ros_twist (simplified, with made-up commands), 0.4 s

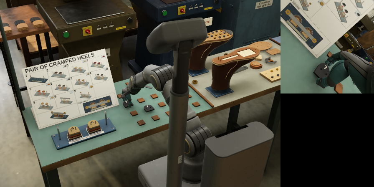R 628 34 22, -1 0 -100, 100 1 -1, 51, tips 13 9 104, 18 71 105, 3 73 105. Base. Camera -726 586 1133, 74 -34 -59, -43 -90 -2

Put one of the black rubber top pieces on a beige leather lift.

twist: {linear: {x: -0.001, y: 0.000, z: -0.004}, angular: {x: -0.01, y: -0.02, z: 0.00}}
gripper: {position: 0.054}
thumb: {thumb_x: 0.000, thumb_y: 0.000, thumb_z: 0.000}
index: {index_x: 0.000, index_y: 0.001, index_z: -0.002}
middle: {middle_x: 0.000, middle_y: 0.000, middle_z: 0.000}
cmd_vel: {linear: {x: 0.000, y: 0.000}, angular: {z: 0.000}}
